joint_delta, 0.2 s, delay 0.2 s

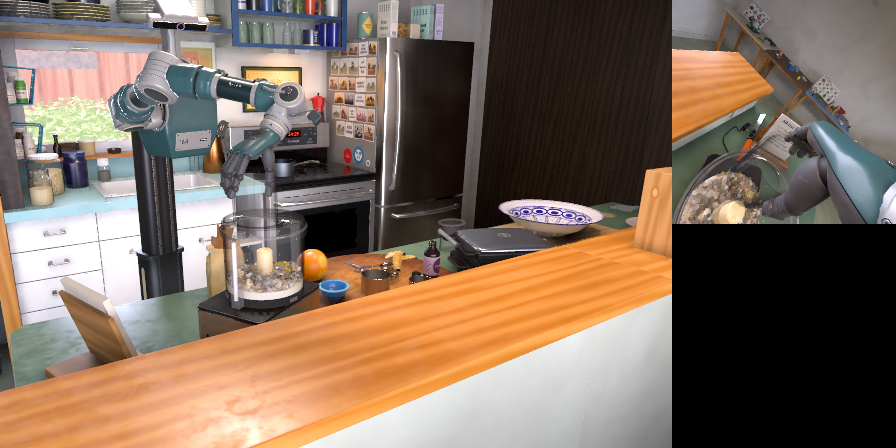R joints 109 18 -125 54 85 -103 120, 670 -258 366, -3 -11 -99, -9 -99 11, 81, tips 13 0 125, 20 104 125, 3 88 126, -12 89 121, -28 91 109. Torso joints 916. Base. Camera 1497 -1021 612, -59 76 -27, 79 62 1

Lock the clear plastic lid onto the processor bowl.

R499502503492507488520485t519531499i495488503m499489499r500501500l500500500 B500500500
